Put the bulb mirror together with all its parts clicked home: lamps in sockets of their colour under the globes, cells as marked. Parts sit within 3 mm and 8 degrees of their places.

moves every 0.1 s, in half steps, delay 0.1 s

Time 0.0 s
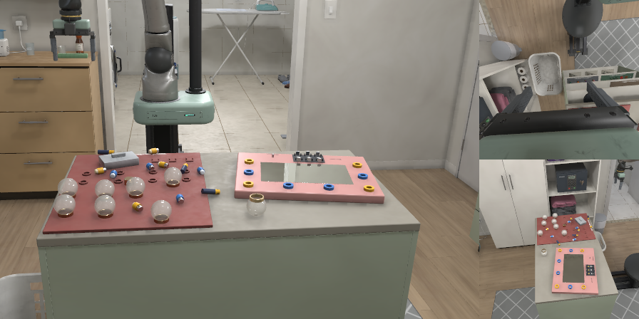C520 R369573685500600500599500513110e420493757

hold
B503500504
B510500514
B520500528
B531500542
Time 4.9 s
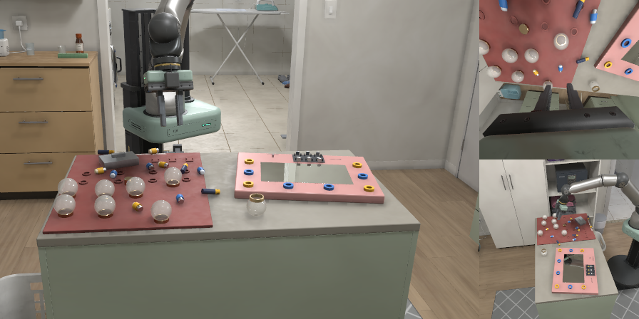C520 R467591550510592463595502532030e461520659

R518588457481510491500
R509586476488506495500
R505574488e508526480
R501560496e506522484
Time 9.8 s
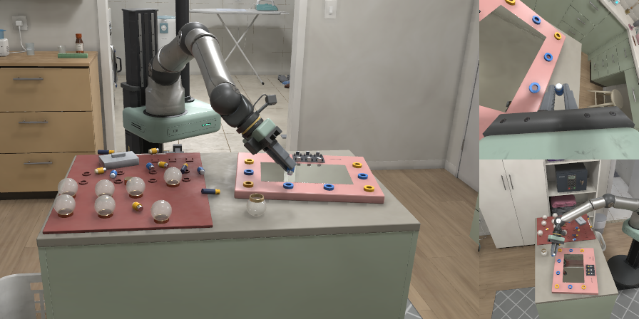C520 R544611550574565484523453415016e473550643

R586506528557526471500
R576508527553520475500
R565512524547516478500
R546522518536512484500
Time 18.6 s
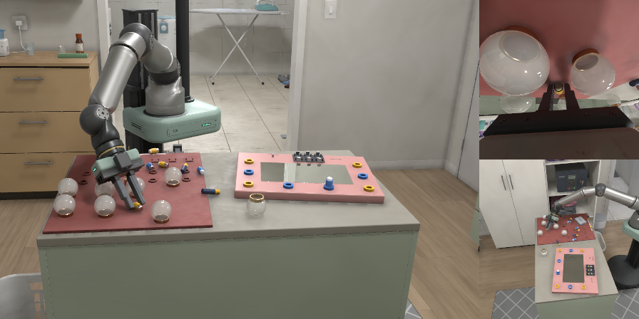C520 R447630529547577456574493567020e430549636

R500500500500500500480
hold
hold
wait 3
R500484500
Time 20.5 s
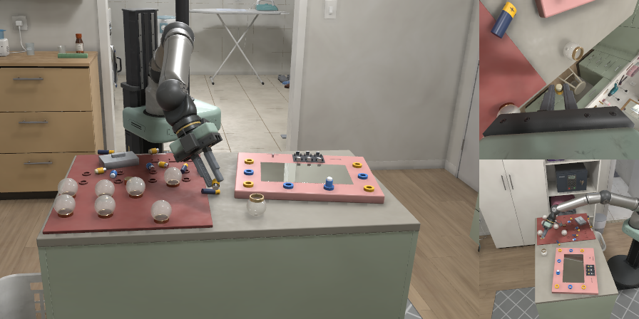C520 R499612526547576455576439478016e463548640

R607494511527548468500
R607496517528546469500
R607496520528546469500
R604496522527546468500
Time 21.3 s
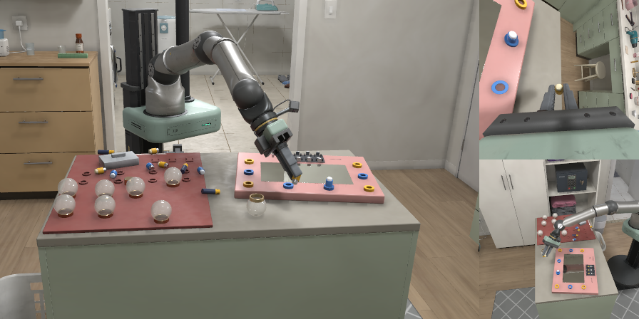C520 R547611536552571453506442419016e486555648

R599502537528542466500
R599502540528540466500
R598504544530538465500e549526526
R595506547531538466500
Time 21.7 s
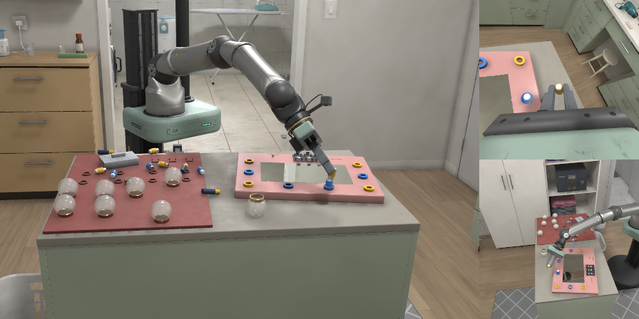C520 R569611545556568452467465412016e497560653

R593508547530536468500
R581508545526532469500
R568512538522526474500
R546522526516518482500
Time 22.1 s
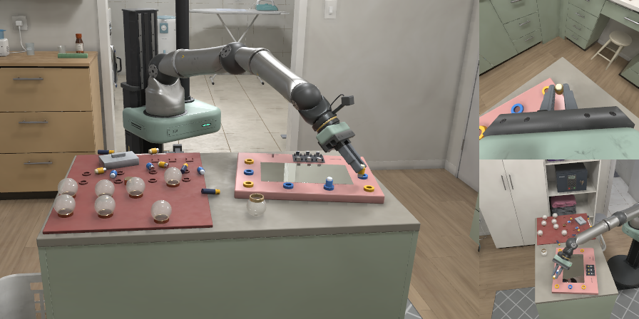C520 R587614555559565452441493419016e505564659

R528528514509510490500
R513524509504504496500
R504516504501502499500
R500508500
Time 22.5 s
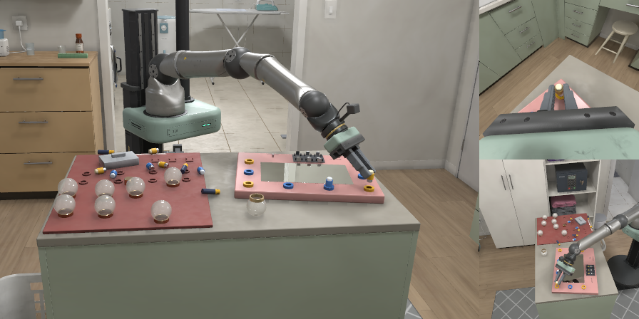C520 R591619557560564452437500422016e506568660

R499504499
hold
hold
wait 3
R500506500
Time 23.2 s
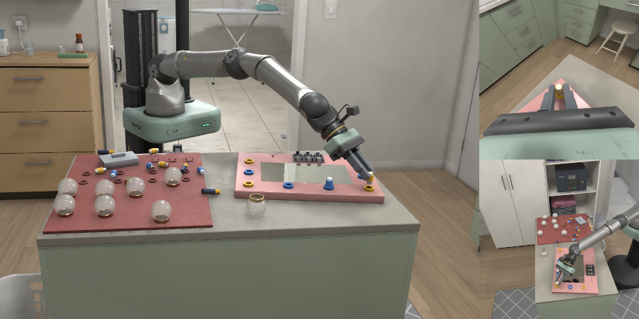C520 R591619557560564452437500422016e506568660

R500510500
R500514500
R500514500
hold
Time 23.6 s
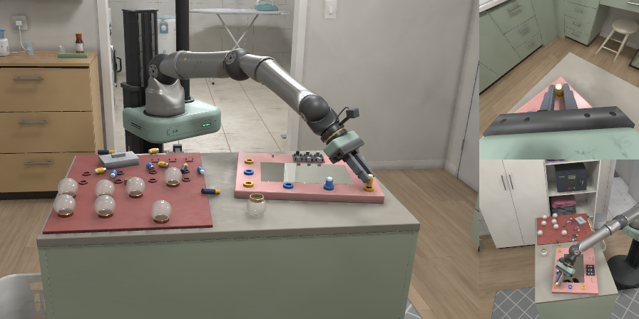C520 R591622557560564452437500422016e506569660

R500504500
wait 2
R500516500
R500530500
R500542500
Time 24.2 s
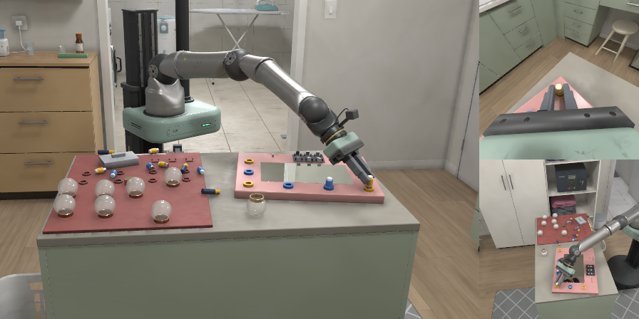C520 R591622557561563451437500422016e506569659

R499554499
R497556500
R496550502
R494530503
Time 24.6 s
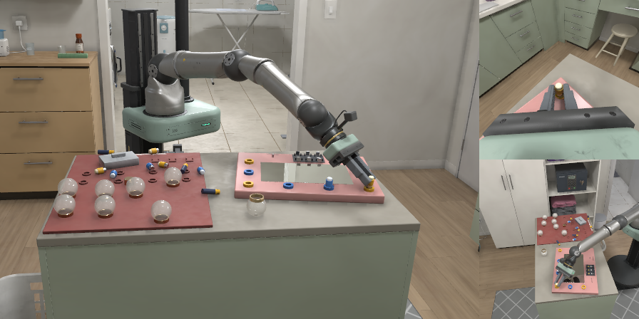C520 R591622556562561450437500422016e506569659

R494512503
R494506503
hold
hold
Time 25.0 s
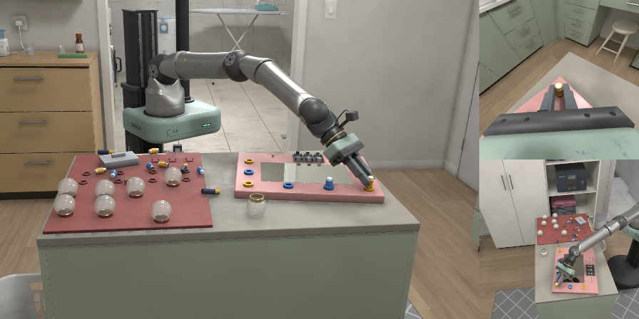C520 R591622556560563451437500422016e506569659

hold
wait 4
R499494501
R499484501
R501480501
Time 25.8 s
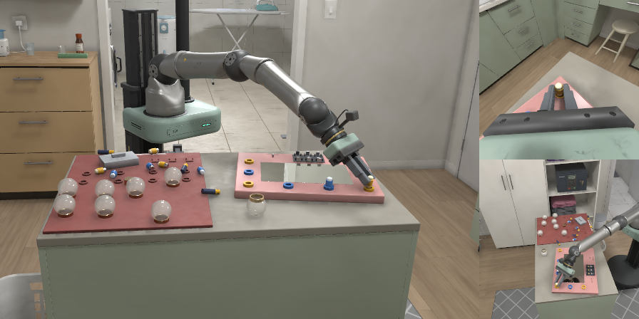C520 R591622557560564452437500422016e506569659

R501488501
hold
R500498500
hold
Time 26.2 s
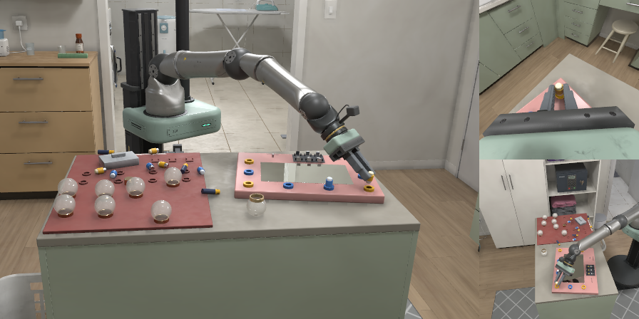C520 R591619557560564452437500422016e506568660

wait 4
R500504500
R500508500
R500512500
R500512500
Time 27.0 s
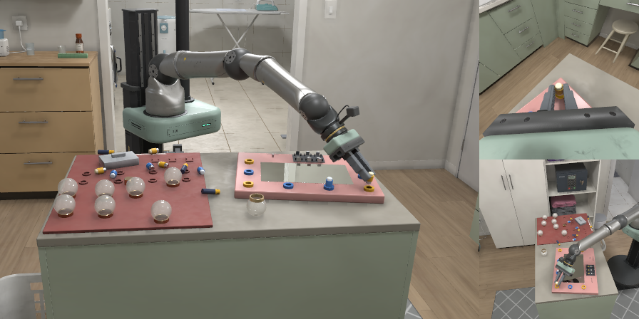C520 R591620557560564452437500422016e506569659

R500514500
R500514500
hold
hold
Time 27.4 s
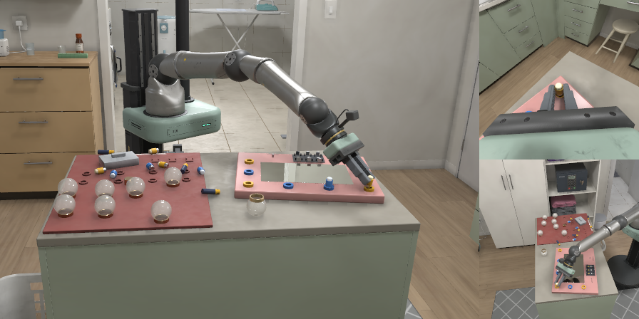C520 R591622557560564451437500422016e506569659

R500506500
R501504499
hold
R503502503
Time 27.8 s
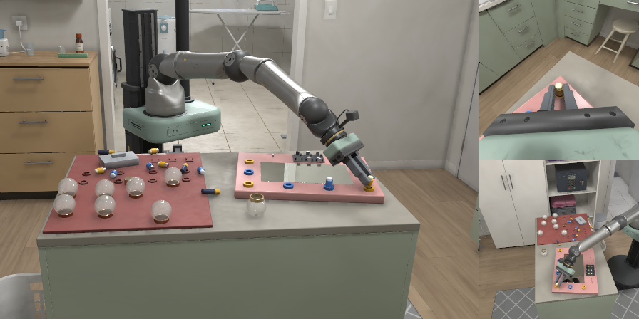C520 R591622557560564452437500422016e506570659

R502502504
R497502506
R497502503
R497504500
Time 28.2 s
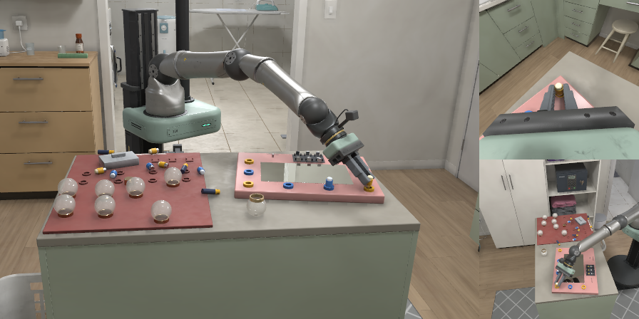C520 R591622557560564451437500422016e506568660

R500504497
R503504497
R501506499
R501506501
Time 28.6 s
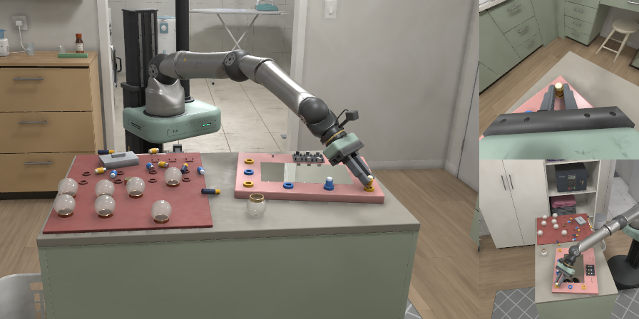C520 R591622557560564452437500422016e506569659

hold
hold
R501506499
R501504496
R503504497
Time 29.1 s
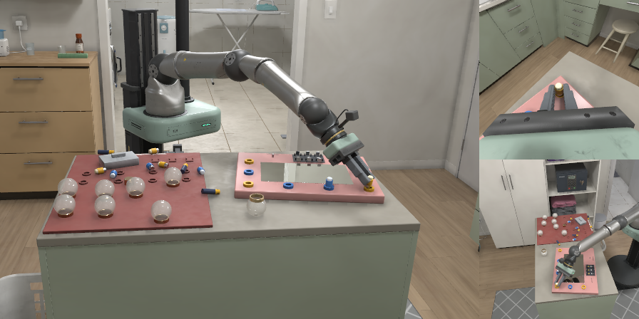C520 R591622557560564452437500422016e506570659

R504502498
R503502503
R503502506
R502502507
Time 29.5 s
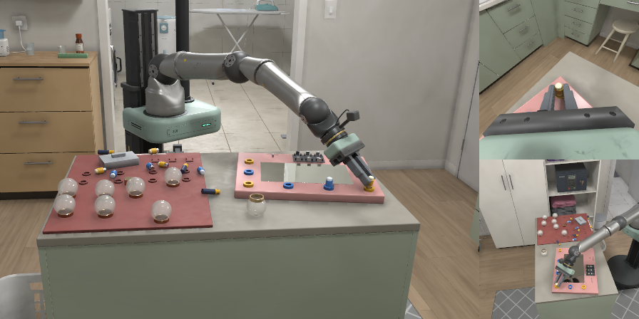C520 R591622556560564451437500422016e506570659

R499502507
R496502507
hold
R497504503
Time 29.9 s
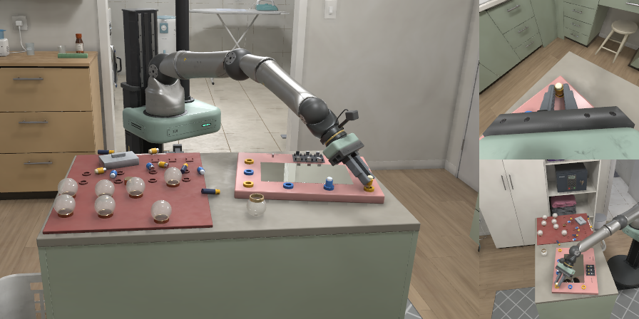C520 R591622557560563451437500423016e507568660

R496504499
R497504497
R500504494
R503504494501500501500
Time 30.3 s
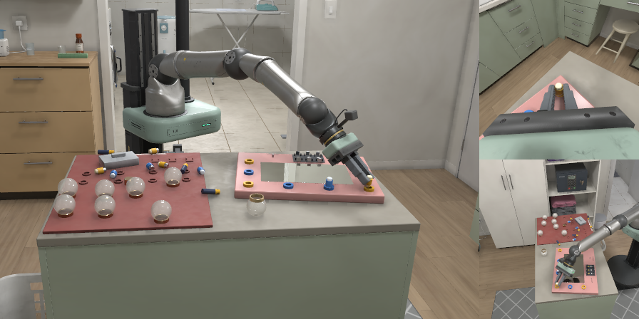C520 R590622557560564452437500422016e506569659

hold
R501506499
R500506503
hold
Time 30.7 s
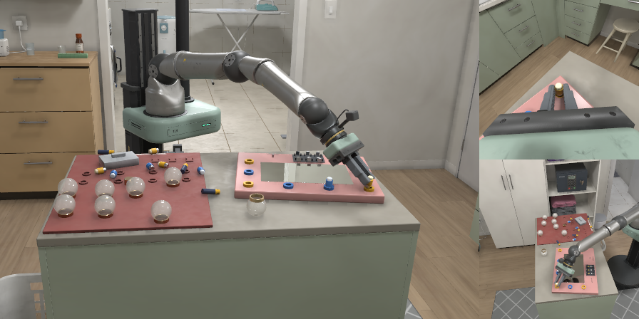C520 R591622557560564452437500422016e506569659

R500508503
hold
hold
R500500503
R500492503
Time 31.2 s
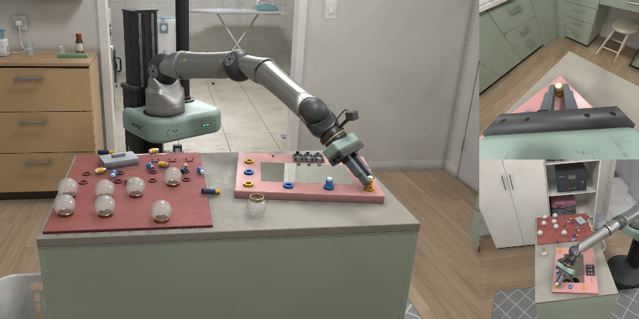C520 R591622557560564452437500422016e506569659

R500488503
R501488499
R501494499
hold
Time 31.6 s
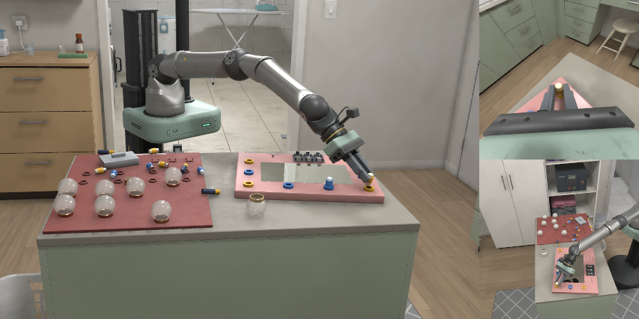C520 R591621557560564452437500422016e506569659

R500498500
hold
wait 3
R501498499495500493500
R501500499490500488500
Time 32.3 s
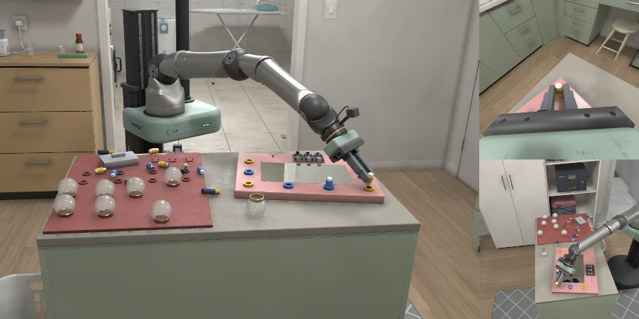C520 R591620557561562451437501422016e506567659

R501500499488500486500
R503502500489500485500e487476493
R501504499488500484500
R503502500488500486500
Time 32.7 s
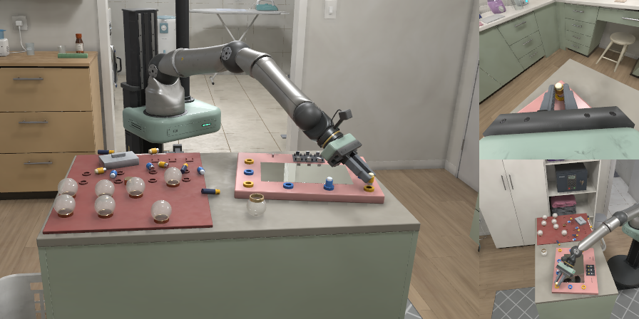C520 R592621557568550446437501422016e502561658

R500502500
R500506503
R500508500
R499508499
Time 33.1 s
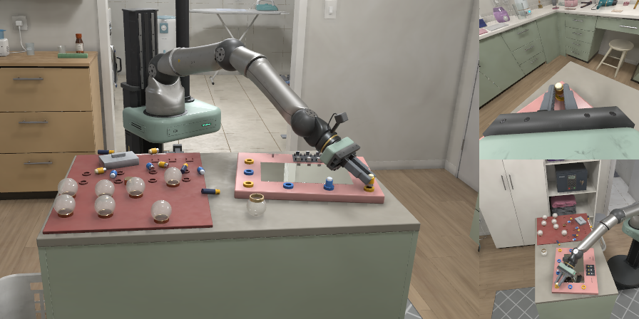C520 R591622557569547445437501422016e500561656

R500508500
R500508500
hold
hold
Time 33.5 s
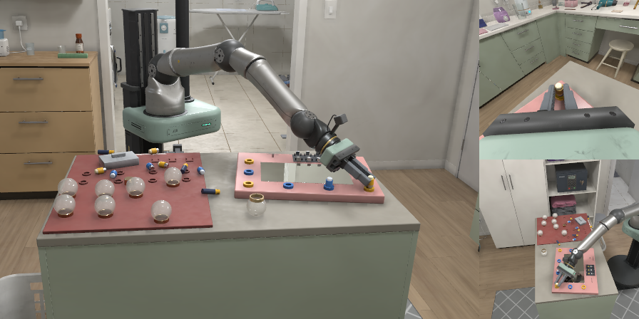C520 R591622556569546445437501422016e499561655

R500502500
R500498500
hold
R500500500
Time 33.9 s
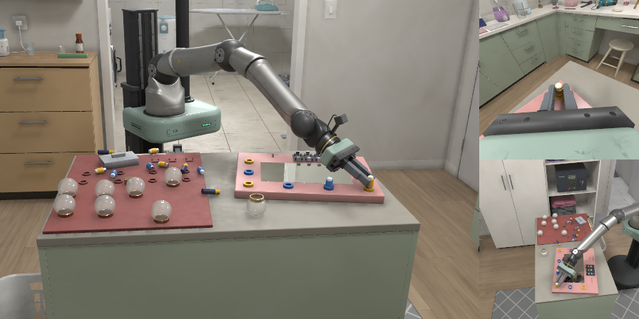C520 R591622556569547445437501422016e500561655

R499504499
R499508499
R500506500
hold
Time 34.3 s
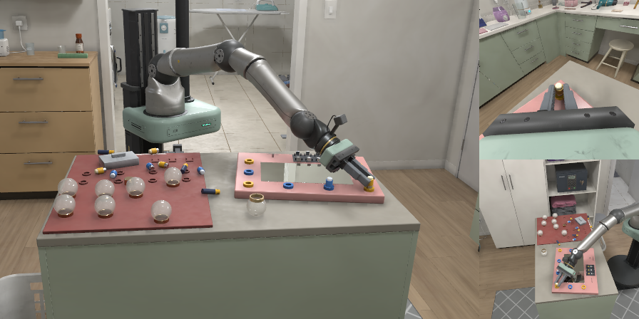C520 R591623556569547445437500422016e499561655

hold
R503502500
R503500500
hold
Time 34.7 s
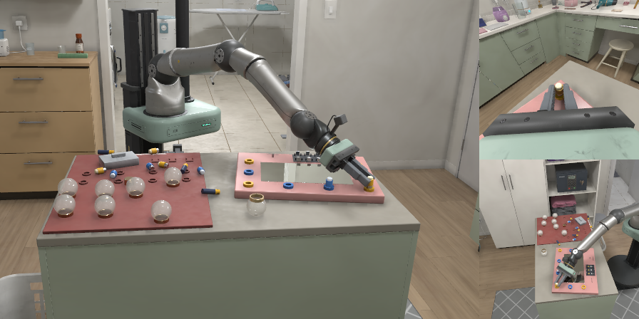C520 R591622556569547445437500422016e500561655

R503502500
R503504500
R503506500
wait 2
R500506500
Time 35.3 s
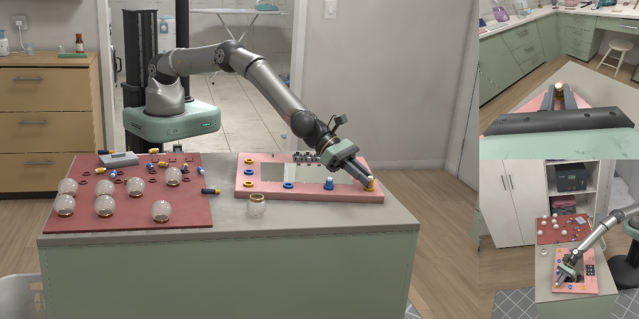C520 R591622556569547445437500422016e500561655

hold
R497506500
hold
hold
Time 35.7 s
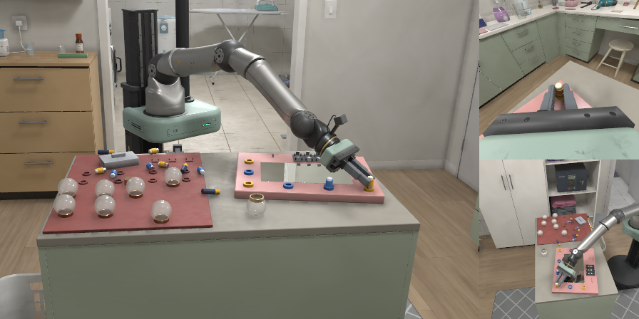C520 R591623556569547445437500422016e499561655

R500500500
hold
hold
hold
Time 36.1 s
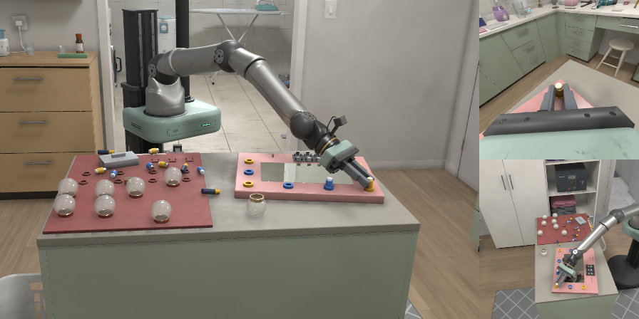C520 R591623556569547445437501422016e499561655

R500502500
R500504500500500500510
R500504500500500500505
hold
hold
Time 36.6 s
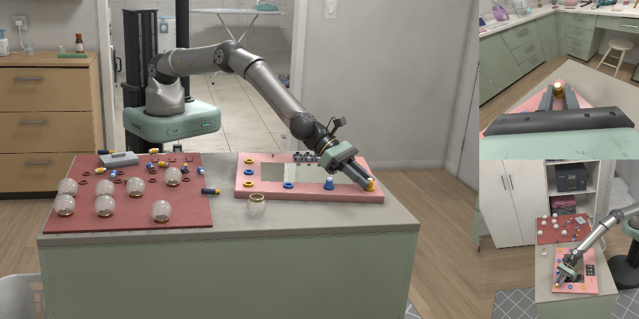C520 R591624556569547445437501422021e499562655

hold
R500498500
R500496500
hold
hold
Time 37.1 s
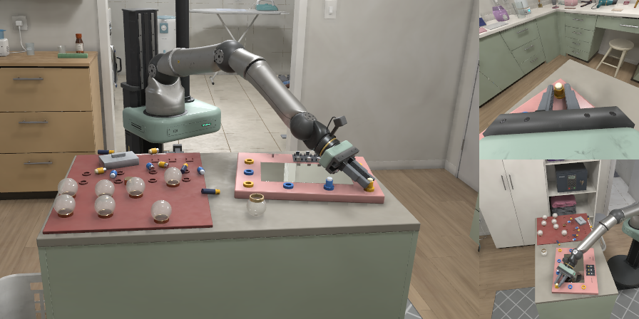C520 R591623556569547445437501422021e499561655

R500500500500500500479
hold
hold
hold
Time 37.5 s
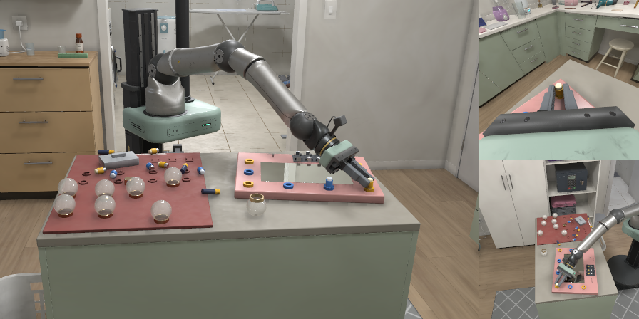C520 R591623556569547445437501422016e499561655

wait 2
R500510500
R500520500
R500532500
R500540500
